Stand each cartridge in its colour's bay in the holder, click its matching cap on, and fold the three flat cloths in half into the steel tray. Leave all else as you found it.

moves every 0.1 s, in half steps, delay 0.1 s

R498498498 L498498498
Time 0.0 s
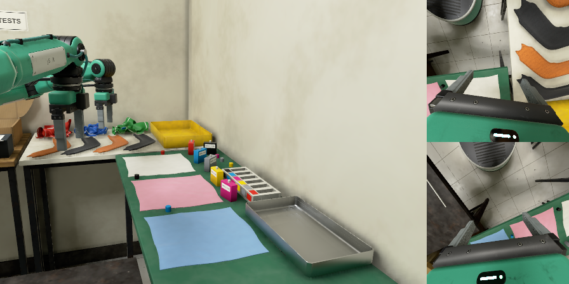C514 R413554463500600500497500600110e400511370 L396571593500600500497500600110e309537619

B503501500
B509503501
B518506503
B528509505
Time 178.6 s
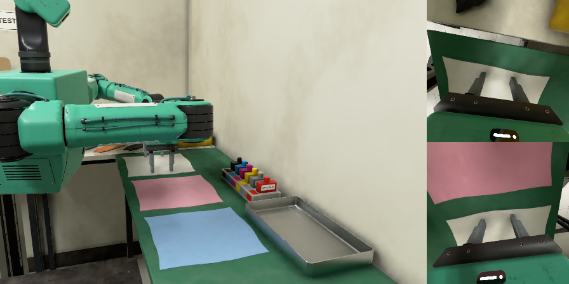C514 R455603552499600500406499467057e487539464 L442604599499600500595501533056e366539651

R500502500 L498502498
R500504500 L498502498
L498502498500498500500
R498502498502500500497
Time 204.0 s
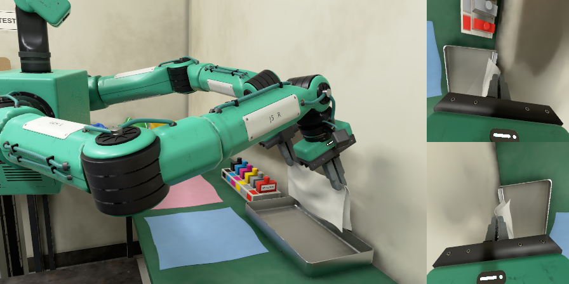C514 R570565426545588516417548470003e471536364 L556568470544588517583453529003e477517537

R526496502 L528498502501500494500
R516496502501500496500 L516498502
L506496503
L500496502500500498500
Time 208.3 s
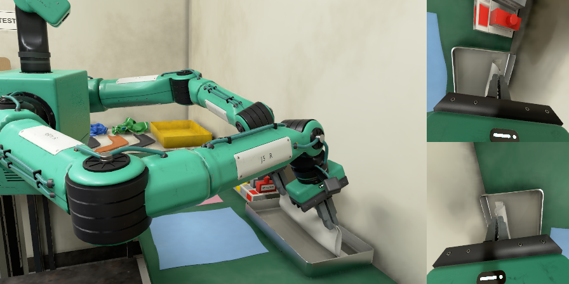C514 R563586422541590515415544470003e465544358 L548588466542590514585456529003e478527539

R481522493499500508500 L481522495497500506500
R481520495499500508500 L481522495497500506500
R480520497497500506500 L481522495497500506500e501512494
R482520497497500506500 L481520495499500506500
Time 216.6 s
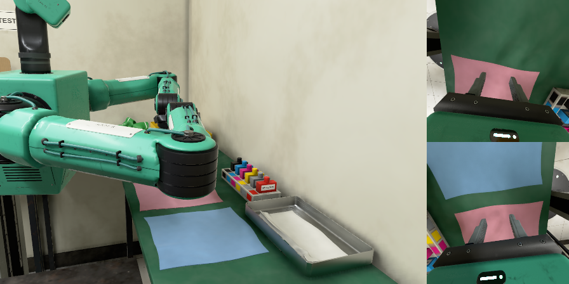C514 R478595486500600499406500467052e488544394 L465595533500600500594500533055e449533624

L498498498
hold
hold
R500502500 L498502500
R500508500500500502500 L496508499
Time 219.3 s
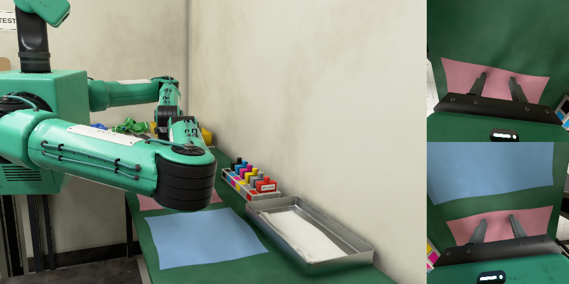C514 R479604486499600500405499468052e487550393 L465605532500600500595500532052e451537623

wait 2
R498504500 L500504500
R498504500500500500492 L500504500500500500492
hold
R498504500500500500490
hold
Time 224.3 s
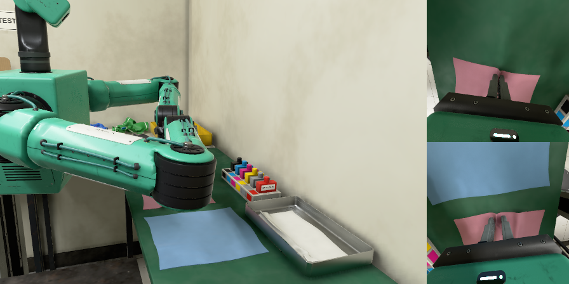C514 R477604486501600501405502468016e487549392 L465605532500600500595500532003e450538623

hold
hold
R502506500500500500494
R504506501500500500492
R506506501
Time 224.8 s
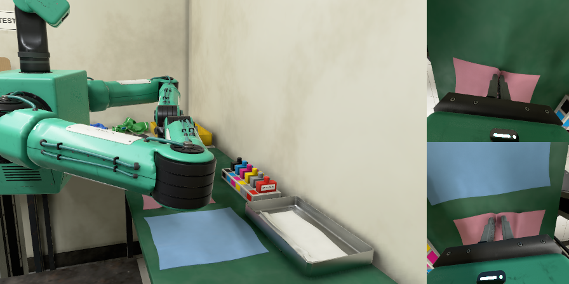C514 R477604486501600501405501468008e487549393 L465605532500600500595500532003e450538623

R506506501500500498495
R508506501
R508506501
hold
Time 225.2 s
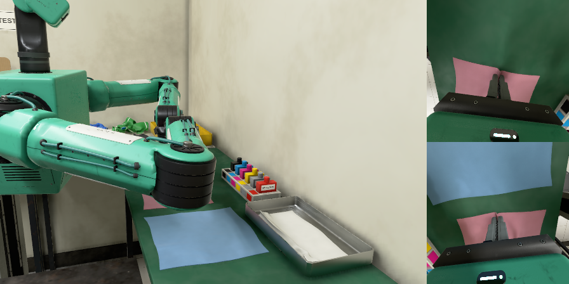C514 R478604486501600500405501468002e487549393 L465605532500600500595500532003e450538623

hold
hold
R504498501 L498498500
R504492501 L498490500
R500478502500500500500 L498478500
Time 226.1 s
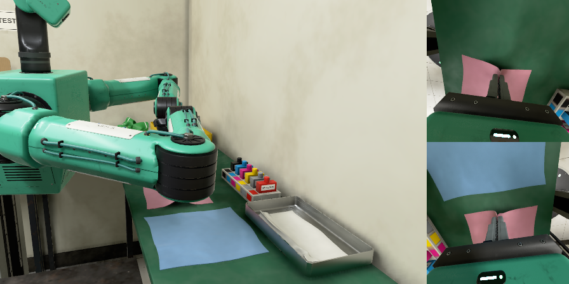C514 R479594486501600500405501468002e488544393 L465595532501600500594499533003e450533623

R498438500 L498440498e498458500
R500432502500498498500 L498436498501500496500
R500432502501500496500 L498434500501500496500
R502432500501500494500 L500434498503500496500
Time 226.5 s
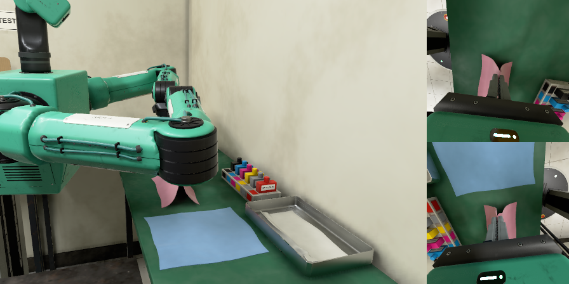C514 R479580487503600501406503467002e488536394 L465581532503600500594497533003e449524623

R507434497501500494500 L505436495503500494500
R511438494503500492500 L507438491503500492500
R513444494503500492500e494466489 L509444491503500490500
R511458494503500492500 L509458493503500492500
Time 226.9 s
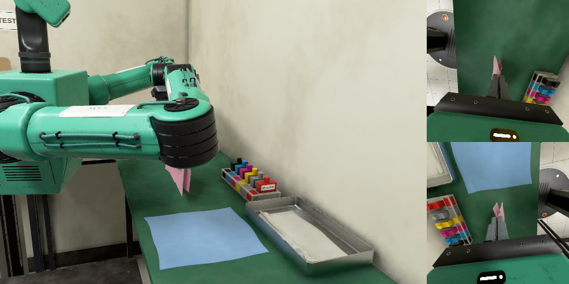C514 R481567486508600502406508467002e487528393 L467568530508600503594491533003e449516621

R507472497 L505474497
R502486498 L500488498500500498500
hold
R498500500500500498500
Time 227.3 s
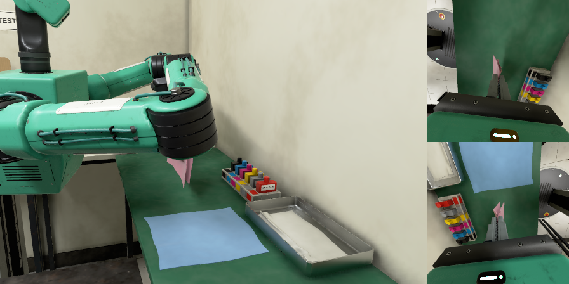C514 R482563485510599503406510467002e486526393 L468565530510599503594489533003e449514620

hold
hold
hold
hold
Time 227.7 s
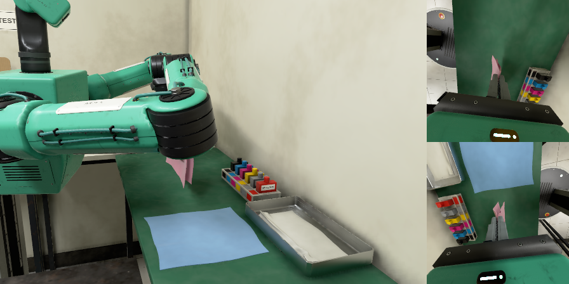C514 R482563485510599503406511467002e486526393 L468565530510599503594489533003e449514620

hold
hold
hold
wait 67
R504498488 L504498488
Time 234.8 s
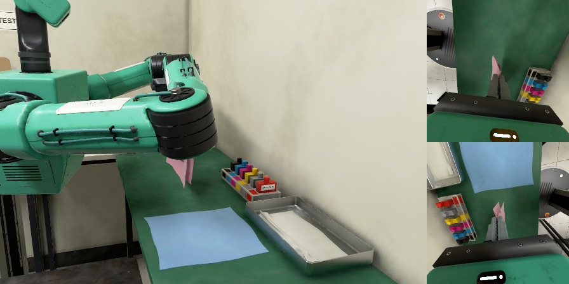C514 R482563485510599503406511467002e486526393 L468565530510599503594489533003e449514620

R512498474 L512498474500500498500
R524498451500500498500 L524498451503500496500
R532498434501500496500 L532498434503500494500e548484435
R538498425503500494500 L538496425e548482426
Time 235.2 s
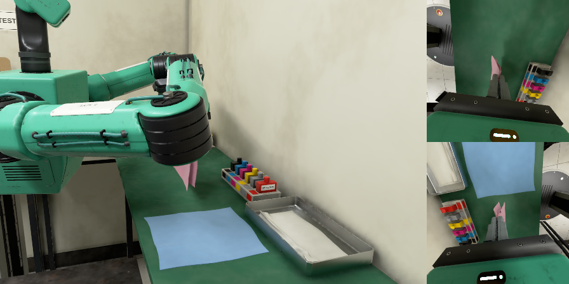C514 R489563474512599504406512467002e482527383 L474565519513599505594487532003e457512610

R538496423503500494500 L538494423501500494500
R538496423501500494500 L538496423501500494500
R538496423501500494500 L538498423501500494500
R540498423501500494500 L538498423501500494500
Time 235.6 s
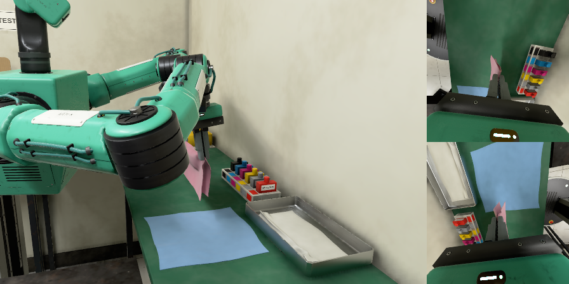C514 R497563459515599506407516467002e473531367 L482564504515599506593484532003e466510593

R540498423501500494500e454506446 L538496423501500494500
R540496425501502494500e453504448 L540496425501500494500
R541496427501502494500 L541496427499500494500
R547498432501500494500 L547496432499500492500
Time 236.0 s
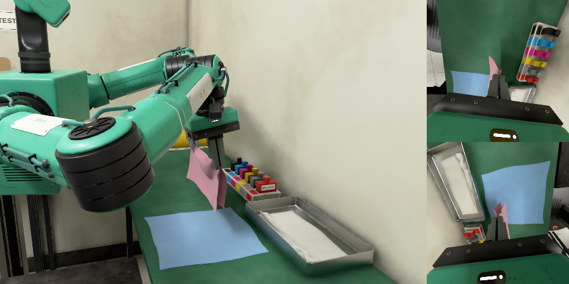C514 R506562443519598507407520468002e463533355 L491564487518598507593480532003e472509576

R554498439501500492500 L554498439502500490500e513496431
R560496451502500490500 L560498449502500490500e510496437
R565496459502500490500 L567496460502500490500e508502447
R571498472502500490500 L571496472502500490500e507506457
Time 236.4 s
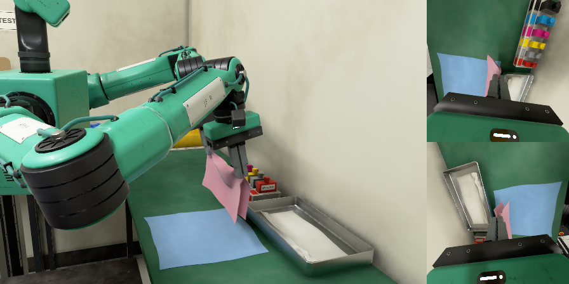C514 R520562431524597508409526468002e458534351 L504564475524597509591474532003e475508562

R573500483504500488500 L573498483504500488500e504504462
R574498491504500488500 L574498491504500488500e503504468
R574498493504500488500 L576496495502502488500e502504474
R574498495502500488500 L575498497502502488500
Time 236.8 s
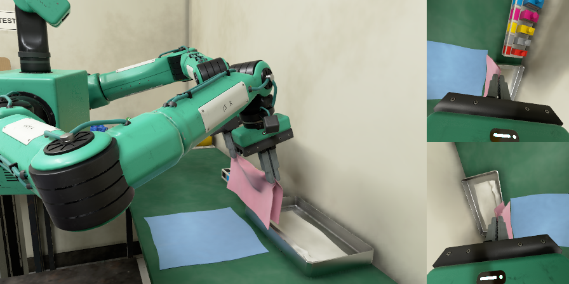C514 R536563428531594511411533469002e461535353 L521564472531594511589467531003e475509555

R573498497502500488500 L575496497502500486500
R573498497504500488500 L575496497504500486500
R573498497504500486500 L575498497504500488500
R573498497504500486500e523502524 L575498497504500488500
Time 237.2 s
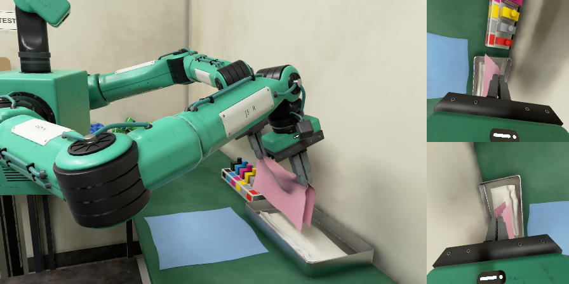C514 R553563426538591513414541470002e465537358 L537564470539591514586459530003e476511547

R573498499504500488500e526496528 L575498497502500488500
R571496499504502488500e528502531 L573496497502500488500e499514455
R565496500502502488500 L567496498504500488500e497514455
R549496499502500490500 L549494499e498512461
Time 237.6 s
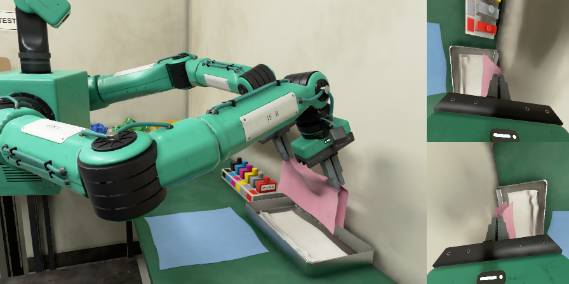C514 R569563425545588515417548471002e470537363 L554564469545588516583452529003e476513538

R530498501 L530498503501500494500
R512496504 L516496504
R501496504500500498500
L498498502
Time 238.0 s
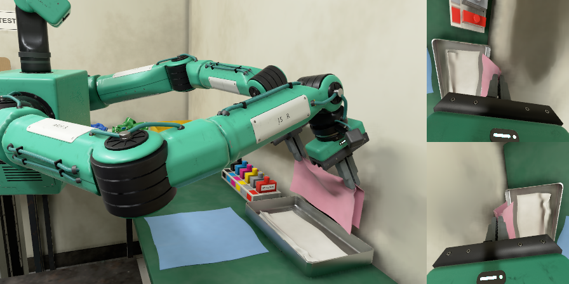C514 R573563425547587516418550471002e472537365 L558564469548586517582450529003e476515535

hold
hold
hold
R497496506 L495498505
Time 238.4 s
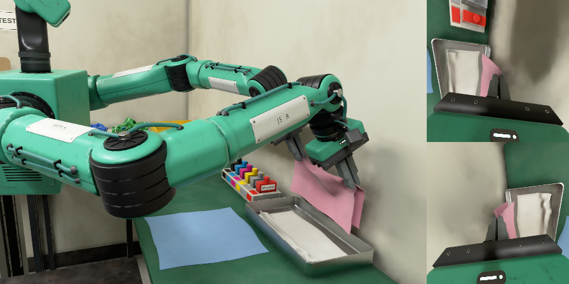C514 R573563425548587516418550471002e472537365 L558564469548586517582450529003e476515535

hold
hold
hold
hold
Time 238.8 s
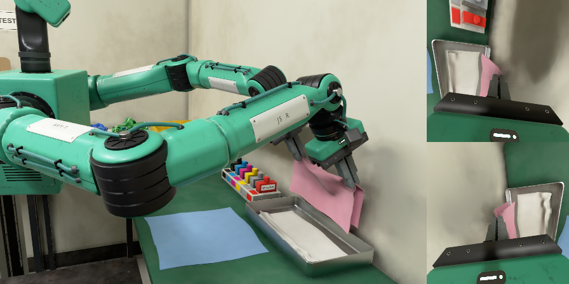C514 R573563426548587516418550471002e472537365 L558564469547586517582450529003e476515536

hold
hold
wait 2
R497500504 L497502504500500498500
R497504504500500498500 L499506504
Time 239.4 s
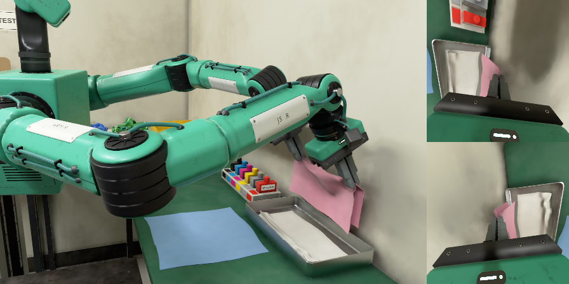C514 R573563426548587516418550471002e472537365 L558564470548586517581449529003e476515536

R499512504503500494500 L500514502501502496500
R500518502503500494500 L502520502503502494500
R502522500503500492500 L501524504503500492500
R502522502501500492500 L501524504501500492500
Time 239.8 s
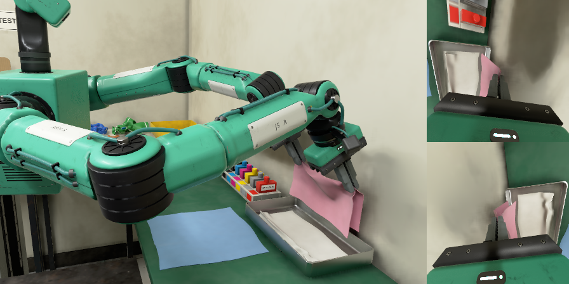C514 R574566426550585517420553472002e470540363 L559568470550585517580447527003e476517537

R501522504501500492500 L501524504501500492500
R501520504503500492500 L501524504501500492500
R504518503503500492500 L504522503503500492500
R506514503501500492500 L505518505503500494500
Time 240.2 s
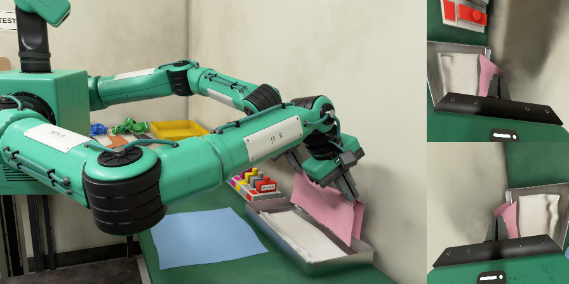C514 R575572426555581519423559474002e469543362 L560575470555581519577441526003e477519537

R503512505501500494500 L505514505503500494500
R499512504 L503514505501500494500
R492510499500500500500 L494514501
R483510495499500504500 L484512498500500502500
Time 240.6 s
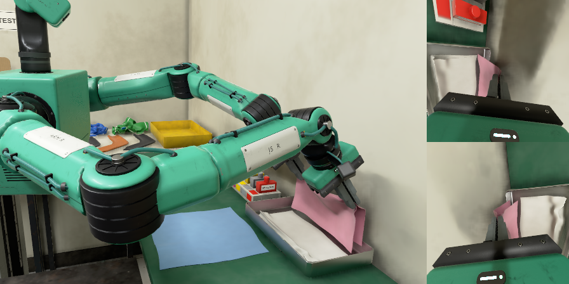C514 R575575427557580519425561474002e468545361 L561578470558579520575439526003e477521537

R479508495499500506500 L479510495499500506500e499502494
R478508497497500506500 L477510494497500508500
R480510497497500506500 L478508497497500508500
R483510495497500506500 L480510497497500506500
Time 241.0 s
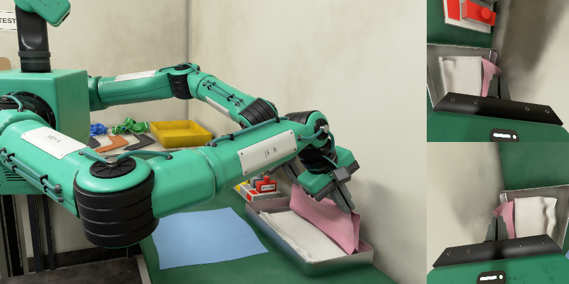C514 R571578425554582518423557473002e467545360 L557580469555582519577442526003e477521538

R486506496499500506500 L484506498497500504500
R490502498 L488502498
R494498501
hold
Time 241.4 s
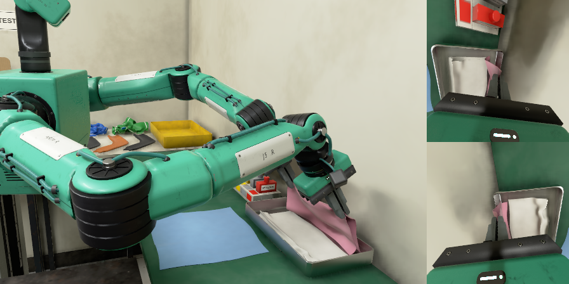C514 R569579424552584518421555473002e466545359 L554582468552583518579445527003e478522538

hold
R494498501498500502500 L496500501500500502500
R490498500 L492500501499500504500
R486496498497500506500 L484500498499500506500
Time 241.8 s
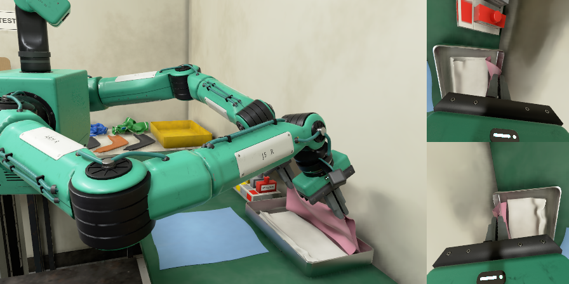C514 R568579424551584517420554472002e466545359 L554582468551584517580446527003e478522538

R481496495497500508500 L481500495497500508500
R479496495497500510500 L479502495497500510500
R479496495497500510500 L478502497497500510500
R479496495497500510500 L477502494497500510500
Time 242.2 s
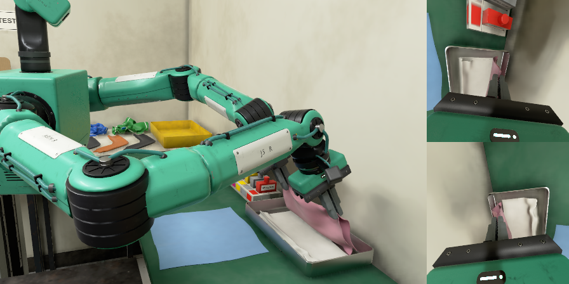C514 R564579423544588515417547471002e466544358 L549583466545588515583453529003e478523539

R481496495497500510500 L479502495497500510500
R484496498499500508500 L482502497
R488498498499500504500 L488502498497500504500
hold
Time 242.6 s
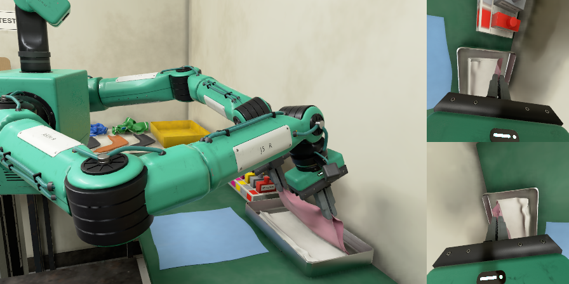C514 R561579422540590514415543470002e465543358 L546584465541590514585457530003e478523539

hold
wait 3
R496500501500500502500 L494500501500500502500
R492506501499500504500 L492504501
R486514498497500506500e500498500 L488512498499500504500
